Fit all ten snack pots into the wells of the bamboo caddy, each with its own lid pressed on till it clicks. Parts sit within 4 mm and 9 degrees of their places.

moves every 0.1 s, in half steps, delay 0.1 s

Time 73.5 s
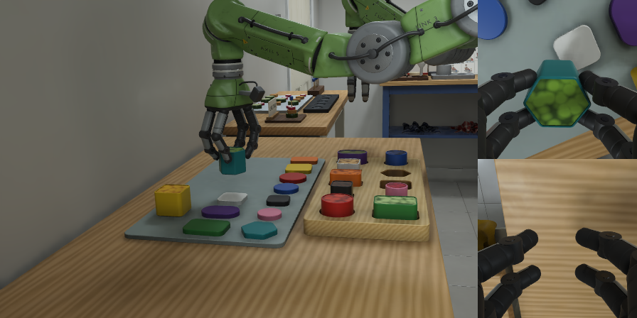C514 R576552616500600500474500404031t518476647i518524646m482524646r482476646e612516553 L496562507498600500426499432034t518525646i518475646m482476646r482524646e559516465

L610496510500498497500
L610498510
L611500509
L611500509
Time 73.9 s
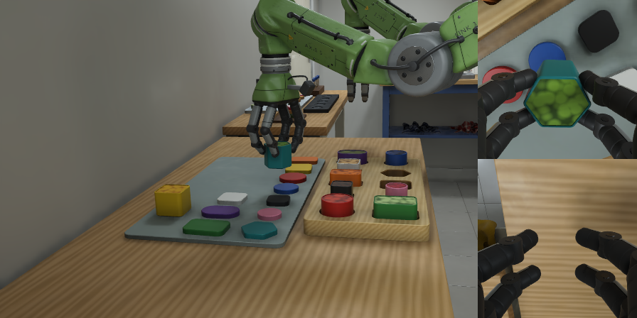C514 R576552616500600500474500404031t518476647i518524646m482524646r482476646e612516553 L519561510499600500427499432034t518525646i518475646m482476646r482524646e575520460

L610500510500498497500
L610500510
L611500509
L611502509
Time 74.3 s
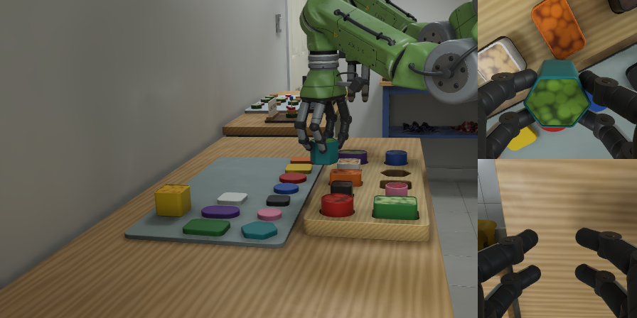C514 R576552616500600500474500404031t518476647i518524646m482524646r482476646e612517553 L546561513499600500428499431034t518525646i518475646m482476646r482524646e586523453

L611502509500498497500
L608504509
L603512509
L594520507
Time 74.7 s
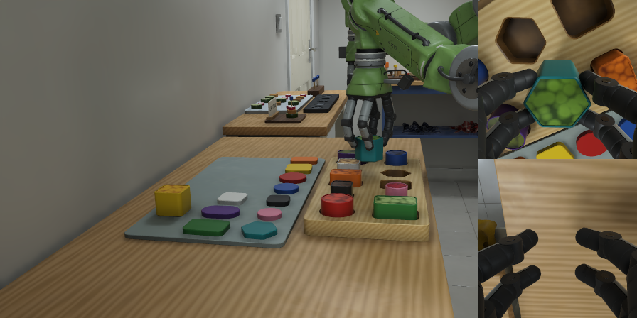C514 R576552616500600500474500404031t518476647i518524646m482524646r482476646e612517553 L568563515499600500428499430034t518525646i518475646m482476646r482524646e592525447

L566526504
L533526502
L513516500
Le503472487
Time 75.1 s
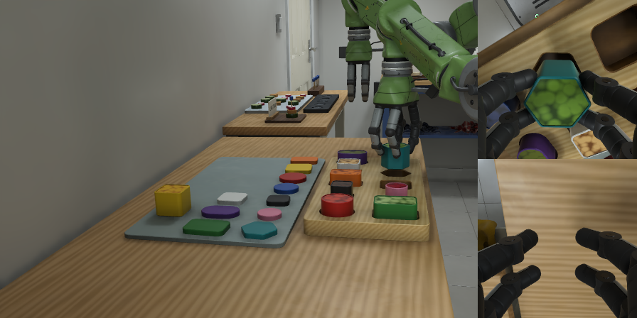C514 R576552616500600500474500404031t518476647i518524646m482524646r482476646e612517553 L574567516500600500428500430034t518525646i518475646m482476646r482524646e594529446

Le503468487
Le503468487
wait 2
L501512496t500491497i500514495m500513496r500487496
L502524494500502503500t500497499i500505499m500504499r500496499e503506490
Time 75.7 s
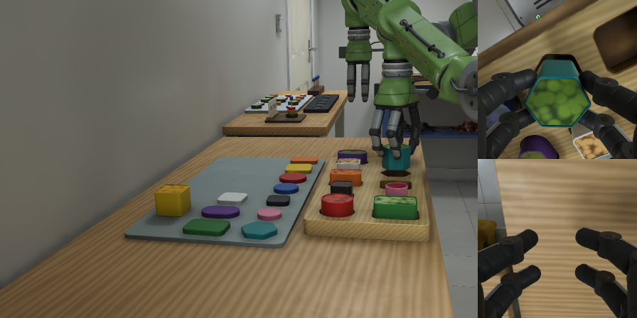C514 R576552616500600500474500404031t518476647i518524646m482524646r482476646e612517553 L574568516500600500428500430034t518525646i518475646m482476646r482524646e594529445

L504532495t500501500i500499500m500499500r500501500e503506490
L503532497t500501500i500499500m500499500r500501500
L501522498t500502500i500498500m500498500r500501500
L501512498t500502500i500498500m500498500r500502500
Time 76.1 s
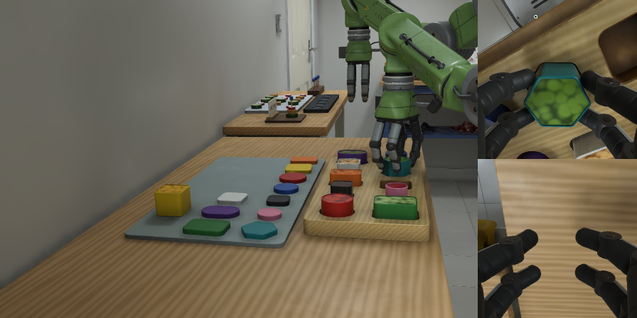C514 R576552616500600500474500404031t518476647i518524646m482524646r482476646e612517553 L575575516499600500428499431039t518527646i518473646m482474646r482526646e594531444

Lt500503500i500497500m500497500r500503500
Lr500503500
Li500497500m500497500r500503500
Lt500501500
L501496496t500503500i500497500m500496500r500504500
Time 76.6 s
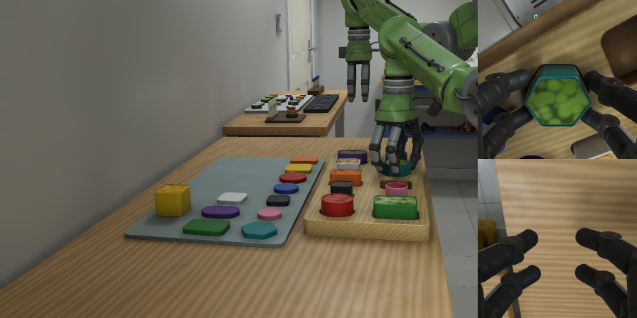C514 R576552616500600500474500404031t518476647i518524646m482524646r482476646e612517553 L575575516499600500428499431045t518530646i518469646m482470646r482530646e594531444

L501476496t500509500i500492500m500491500r500509500
L497452497t500514500i500487500m500486500r500514500
L478440492t500513500i500486500m500486500r500514500
L452438485500498500500
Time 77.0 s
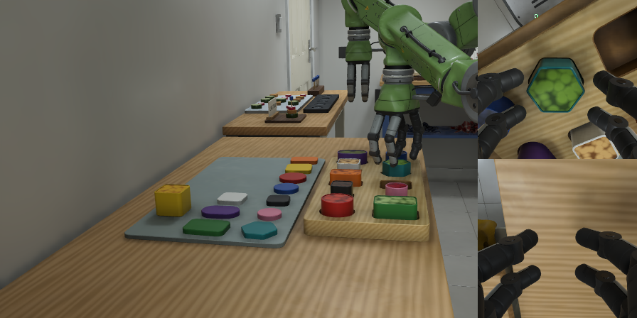C514 R576552616500600500474500404031t518476647i518524646m482524646r482476646e612517553 L573567515499600500428500431068t518543646i518458647m482458646r482542646e594528445

L425460477500492500500m500495500
L404486473500486500500
L394498470500484500500
L394500470499482502500
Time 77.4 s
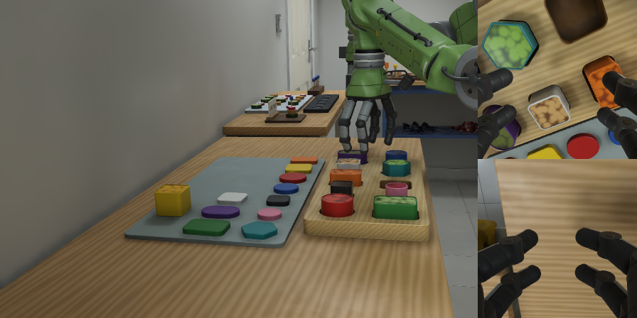C514 R576552616500600500474500404031t518476647i518524646m482524646r482476646e612517553 L553562510500600501434501425076t518546646i518454646m482454646r482546646e591524447

L394500470499482502500
L394500470499482502500
L394500470500482503500
L394500470500484503500
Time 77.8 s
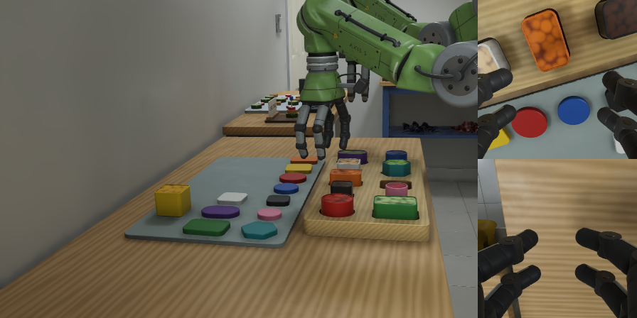C514 R576552616500600500474500404031t518476647i518524646m482524646r482476646e612517553 L530562504500600500445500417076t518546646i518454646m482454646r482546646e583523453

L393498468500484503500
L394500470499482502500
L393500471499482502500
L393500471500484503500
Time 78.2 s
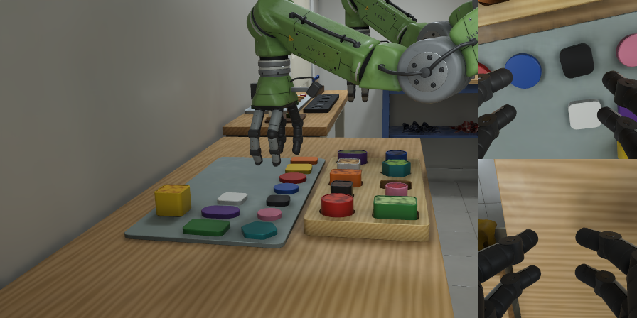C514 R576552616500600500474500404031t518476647i518524646m482524646r482476646e612517553 L507562497501600500456500410076t518546646i518454646m482454646r482546646e569521457

L394500470500484503500
L394500470500482503500
L393502471500482503500
L394506472500484503500
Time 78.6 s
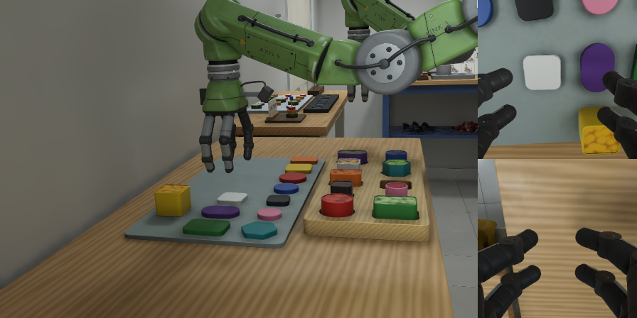C514 R576552616500600500474500404031t518476647i518524646m482524646r482476646e612517553 L484562491501600500467500406076t518546646i518454646m482454646r482546646e552516460

L399510473500488503500
L409514474
L435516481
L465516491
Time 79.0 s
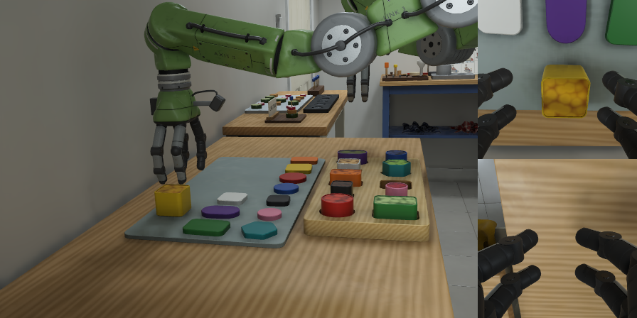C514 R576552616500600500474500404031t518476647i518524646m482524646r482476646e612517553 L464566485501600499472500404076t518546646i518454646m482454646r482546646e537509461

L487510497
hold
hold
L503500500
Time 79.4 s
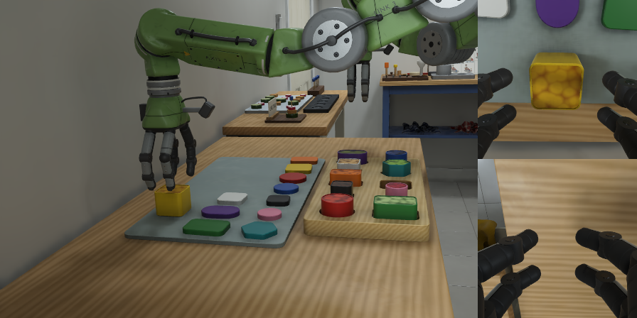C514 R576552616500600500474500404031t518476647i518524646m482524646r482476646e612517553 L463567485500600500472500404076t518546646i518454646m482454646r482546646e536508461

L500504500t500496500i500503500m500503500r500497500
L499520502t500491500i500509500m500509500r500491500
L499534502502498501500t500487500i500512500m500512500r500487500
L500534500t500488500i500512500m500512500r500488500
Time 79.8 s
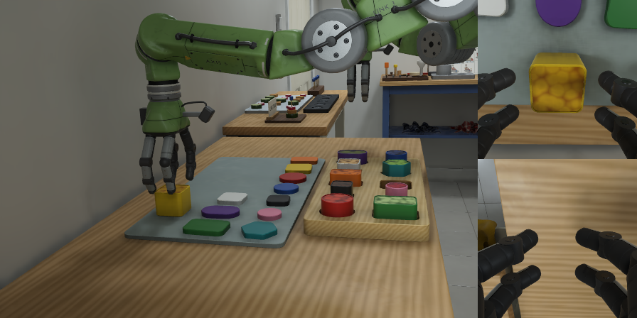C514 R576552616500600500474500404031t518476647i518524646m482524646r482476646e612517553 L462571486500600500473500404062t518538646i518460647m482460646r482540646e536509461

L501524498t500489500i500512500m500512500r500488500
L503514500500500500500t500497500i500504500m500504500r500496500
Lt500496499i500508499m500507499r500494499
L504502498t500491498i500516497m500514497r500486497
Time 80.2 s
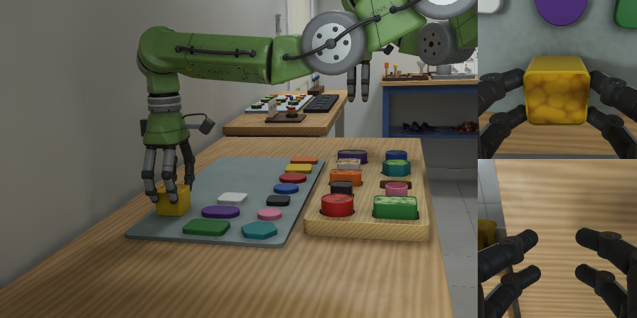C514 R576552616500600500474500404031t518476647i518524646m482524646r482476646e612517553 L462574486499600500473500404051t518532646i518466647m482467647r482533646e535509461

L504496498t500486497i500521495m500519495r500480495
L513478498t500487497i500520495
L527460499
L558452503r500482496
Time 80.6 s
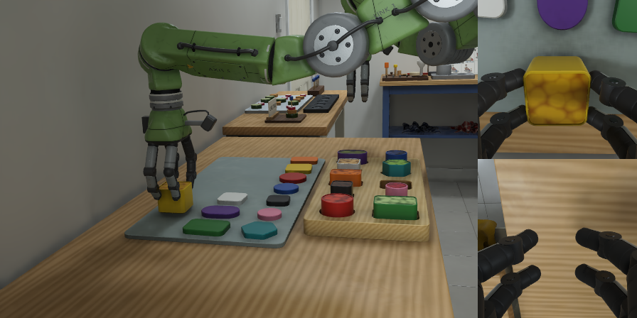C514 R576552616500600500474500404031t518476647i518524646m482524646r482476646e612517553 L466569486499600500473500404049t519532646i518467647m482468646r482532646e538511460

L587454506
L604464508
L608476509
L608486509
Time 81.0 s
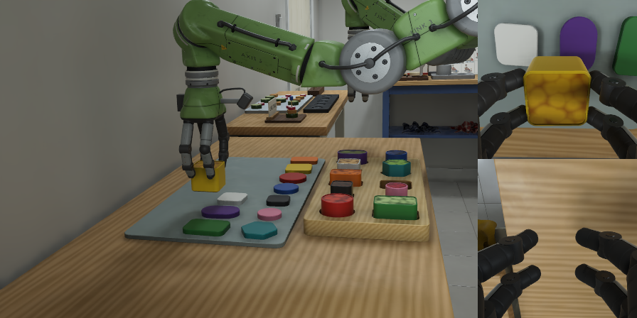C514 R576552616500600500474500404031t518476647i518524646m482524646r482476646e612516553 L485563488498600500473500404049t519532646i518467646m482468646r482532646e555519458

L607490508
L608494509
L608496509
L611498509
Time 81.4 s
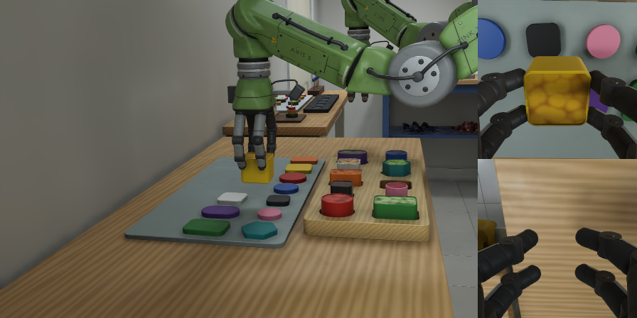C514 R576552616500600500474500404031t518476647i518524646m482524646r482476646e612517553 L508561490498600500473500404049t519532646i518467646m482468646r482532646e572523454

L611500509
L611500509
L611500509
L610500507
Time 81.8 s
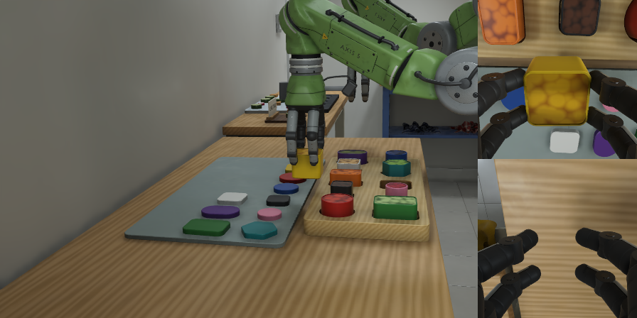C514 R576552616500600500474500404031t518476647i518524646m482524646r482476646e612517553 L532561493499600500473500404049t519532646i518467646m482468646r482532646e588526446

L608500509
L611502509
L610504507
L604510508
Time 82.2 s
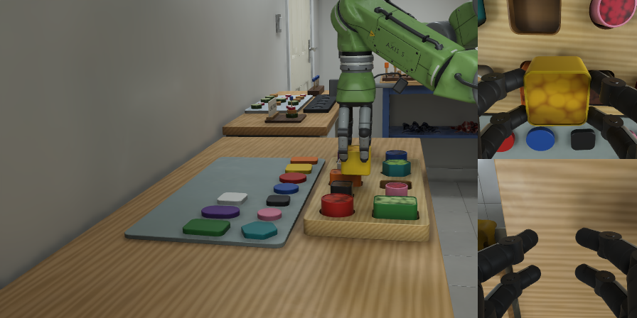C514 R576552616500600500474500404031t518476647i518524646m482524646r482476646e612517553 L555562495499600500473500404049t519532646i518467646m482468646r482532646e598527437

L591518507
L560526504
L531526501
L511516499
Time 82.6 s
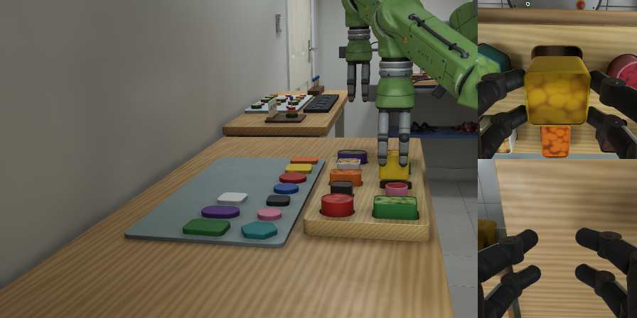C514 R576552616500600500474500404031t518476647i518524646m482524646r482476646e612517553 L568566496499600500473500404049t519532646i518467646m482468646r482532646e600531431

L503506500
L501500498501500498500
hold
hold
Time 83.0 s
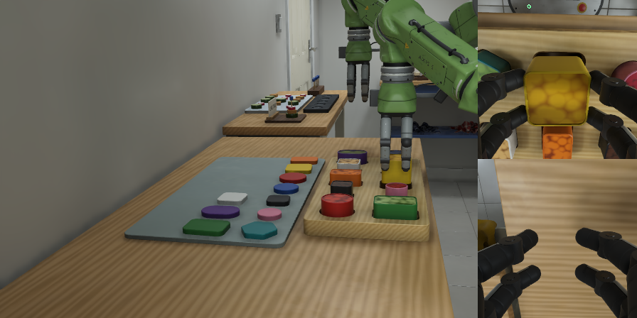C514 R576552616500600500474500404031t518476647i518524646m482524646r482476646e612517553 L569567496500600500473500404049t519532646i518467646m482468646r482532646e600532431

L500512497500502500500t500490498i500515497m500513498r500486497
L500524497498504499500t500497499i500505499m500505499r500495499e504506495
L500530497498504499500t500501500i500499500m500499500r500501500e504506493
L500532497t500501500i500499500m500499500
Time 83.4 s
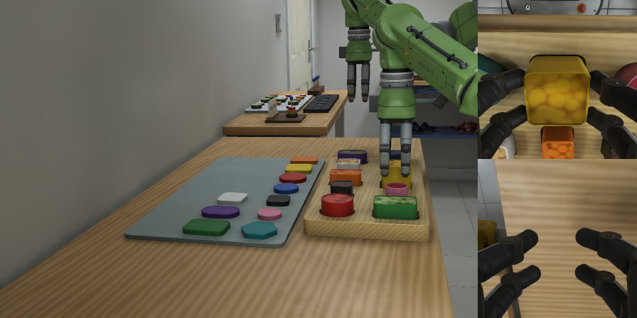C514 R576552616500600500474500404031t518476647i518524646m482524646r482476646e612517553 L569573496501600499471500404052t519533646i518465647m482466646r482534646e600533430

L501524498t500502500i500498500m500498500r500502500
L501510498t500502500i500498500m500498500r500502500
L503504497t500505500i500495500m500495500r500505500
Li500497500m500496500
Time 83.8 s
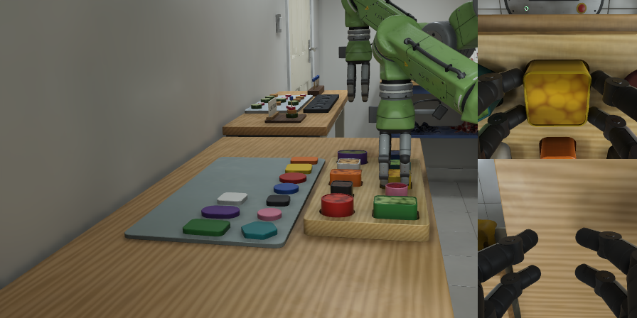C514 R576552616500600500474500404031t518476647i518524646m482524646r482476646e612517553 L569575496501600499471500404056t519536646i518463647m482464646r482536646e600534430

hold
hold
L500476500
L494452500
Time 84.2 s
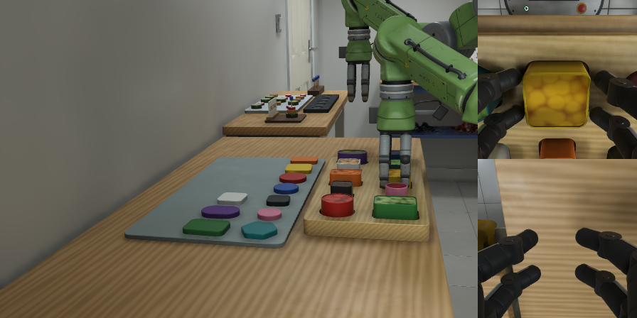C514 R576552616500600500474500404031t518476647i518524646m482524646r482476646e612517553 L569573496500600500471500404061t519538646i518462647m482462646r482539646e600534430

L468448507
L437458517
L413476525500498500500
L400490527
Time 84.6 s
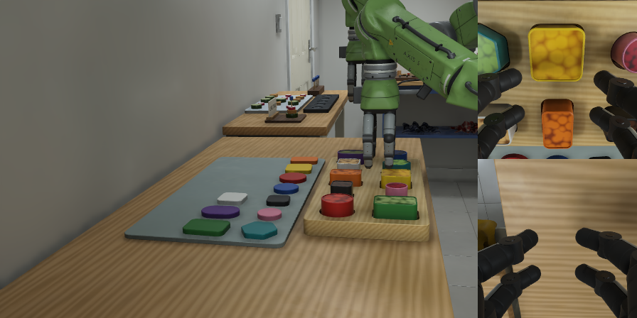C514 R576552616500600500474500404031t518476647i518524646m482524646r482476646e612517553 L554565500501600500471500404061t519538646i518462647m482462646r482539646e596529440

L396500529502498501500
L396504529
L397510528500498503500
L400516524
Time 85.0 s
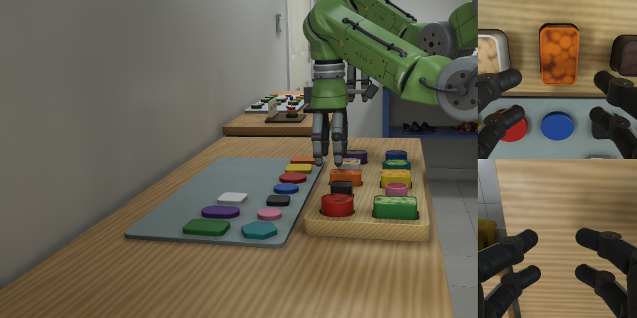C514 R576552616500600500474500404031t518476647i518524646m482524646r482476646e612517553 L531566507501600499473500404061t519538646i518462647m482462646r482539646e583528453

L409532522502498504500
L425544520
L454544513
L482534506
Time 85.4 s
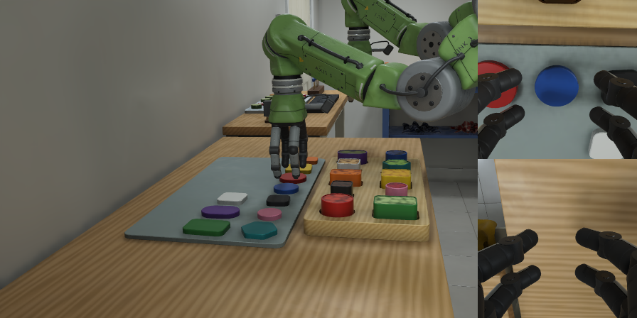C514 R576552616500600500474500404031t518476647i518524646m482524646r482476646e612517553 L517575510501600500473500404061t519538646i518462647m482462646r482539646e573530460

L500518500
hold
L503500497
L501500498500500500500
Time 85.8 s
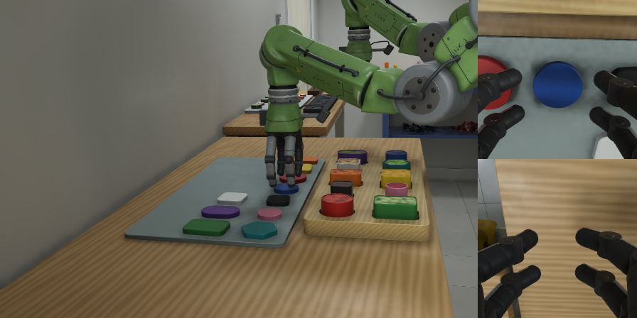C514 R576552616500600500474500404031t518476647i518524646m482524646r482476646e612517553 L517576510500600500473500404061t519538646i518462647m482462646r482539646e573531460

hold
L500502497t500497500i500503500m500503500r500497500
L500514497t500495500i500505500m500505500r500495500
L498524499
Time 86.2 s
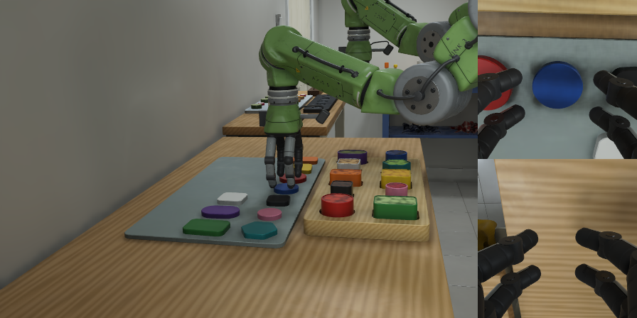C514 R576552616500600500474500404031t518476647i518524646m482524646r482476646e612517553 L517578510500600500473500404057t519536646i518463647m482464646r482537646e573531460

L501524498t500496500i500504500m500504500r500495500
L501520498t500496500i500506499m500506500r500494500
L501510498t500499500i500502500m500501500r500499500
Lt500496500i500506500m500505500r500494500
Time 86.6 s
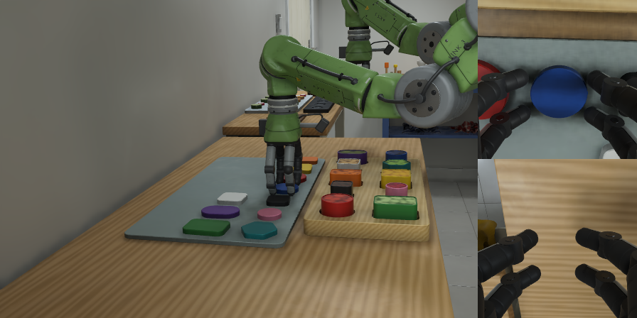C514 R576552616500600500474500404031t518476647i518524646m482524646r482476646e612517553 L517581511500600500473500404048t519532646i518468646m482468646r482533646e573532460

Lt500501501i500499501m500499501r500500501
hold
Lt500499500i500501500m500501500r500499500
L504508495t500493500i500506500m500507500r500494500
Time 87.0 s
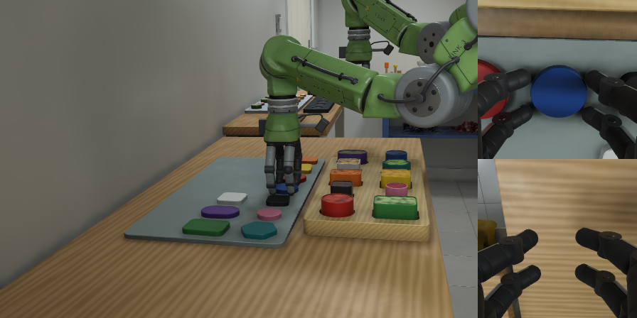C514 R576552616500600500474500404031t518476647i518524646m482524646r482476646e612517553 L516581511500600500473500404046t519531647i518469646m482469646r482531646e573532460

L504510495t500488500i500512500m500512500r500488500
hold
L504508495t500498499i500502499m500502499r500498499
L504508495t500497498i500505498m500505498r500496498
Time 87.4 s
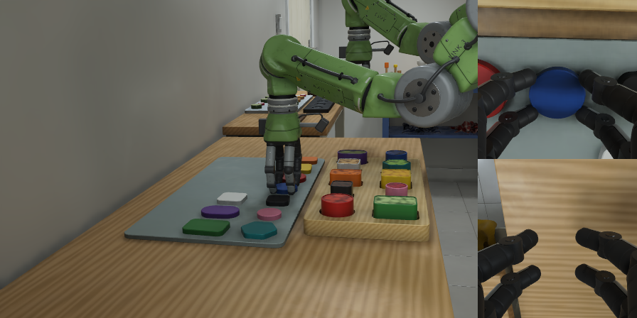C514 R576552616500600500474500404031t518476647i518524646m482524646r482476646e612517553 L516581511500600500473500404035t519525647i518474647m482475647r482525647e573532460

L504506495
L507488498
L513468500
L533448510
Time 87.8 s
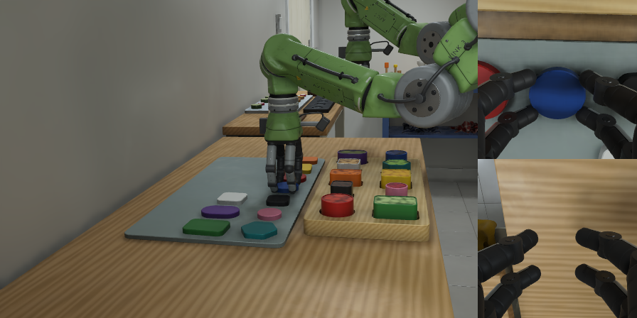C514 R576552616500600500474500404031t518476647i518524646m482524646r482476646e612517553 L517578511500600500473500404036t519526646i518474646m482475646r482526646e574531460

L560444520
L579452531
L588468536
L592482537
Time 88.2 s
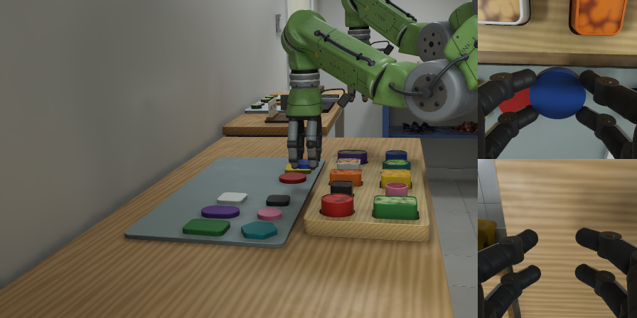C514 R576552616500600500474500404031t518476647i518524646m482524646r482476646e612517553 L533569517499600500473500404036t519526646i518474646m482475646r482526646e579530460

L595490537
L594494538
L595498537
L595500537
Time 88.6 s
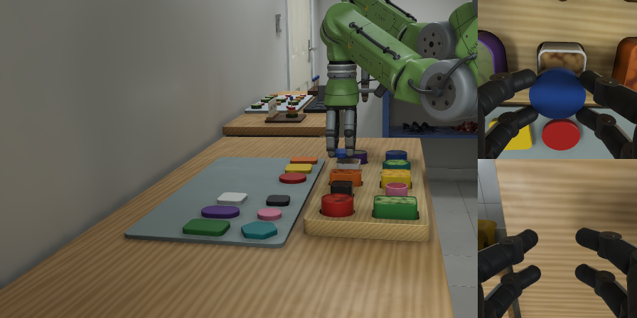C514 R576552616500600500474500404031t518476647i518524646m482524646r482476646e612517553 L553567526499600500473500404036t519526646i518474646m482475646r482526646e585530461

L595500537
L591500536
L583500532
L561498524
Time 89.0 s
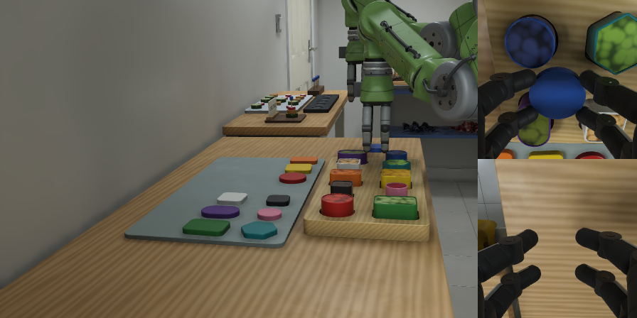C514 R576552616500600500474500404031t518476647i518524646m482524646r482476646e612517553 L574567535499600500473499404036t519526646i518474646m482475646r482526646e590531464

L541500514
L520500507
hold
hold
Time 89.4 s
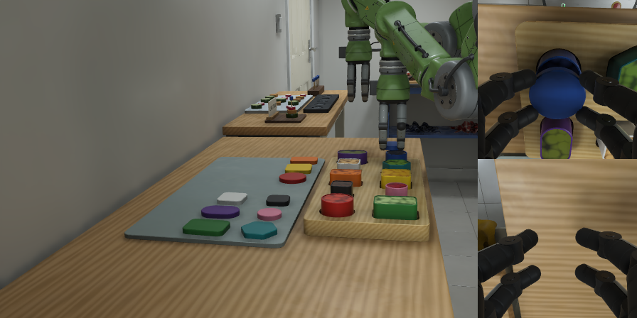C514 R576552616500600500474500404031t518476647i518524646m482524646r482476646e612517553 L578568537500600500473500404036t519526646i518474646m482475646r482526646e591531465

hold
hold
L509502492
L516506490
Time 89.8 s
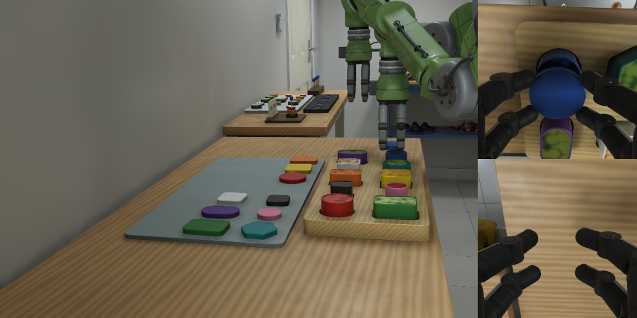C514 R576552616500600500474500404031t518476647i518524646m482524646r482476646e612517553 L578568536500600500473500404036t519526646i518474646m482475646r482526646e591532465

L514512493
L505516497
L503518497
L500516497
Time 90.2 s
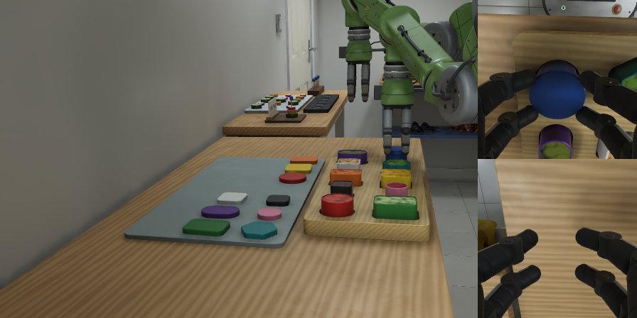C514 R576552616500600500474500404031t518476647i518524646m482524646r482476646e612517553 L580571536500600500473500404036t519526646i518474646m482475646r482526646e592533464

L500508497
hold
hold
L501506496t500488497i500517495m500516495r500484495
Lt500476491i500533486m500533486r500468486
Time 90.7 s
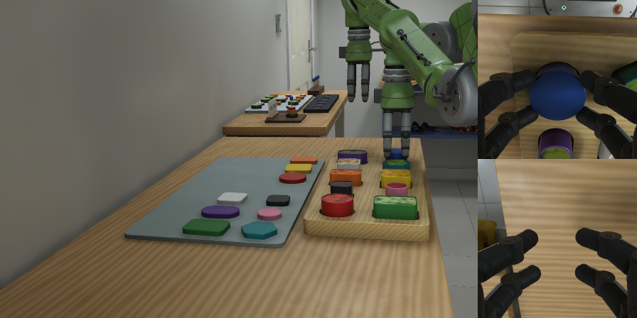C514 R576552616500600500474500404031t518476647i518524646m482524646r482476646e612517553 L580572536500600500473500404035t519525646i518475646m482475646r482525646e592534463

L500512497t500466483i500546474m500545474r500455474
L500516497
L501520496r500456475
L501524496
